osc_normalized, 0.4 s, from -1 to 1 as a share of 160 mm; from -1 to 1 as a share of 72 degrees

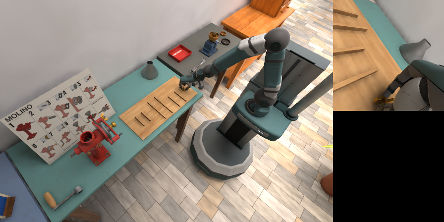R 233 -422 15, -1 -2 -100, 37 -93 1, 4, tips 15 32 124, 16 60 125, 7 44 72. Base. Camera 943 3 944, -44 -34 -83, -70 71 9

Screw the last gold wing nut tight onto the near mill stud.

[0.012, 0.001, 0.132, 0.000, -0.004, -0.004, 1.00, 0.000, 0.000, 0.000, 0.000, 0.000, 0.000, 0.001, 0.002, -0.026, 0.000, 0.000, 0.000]
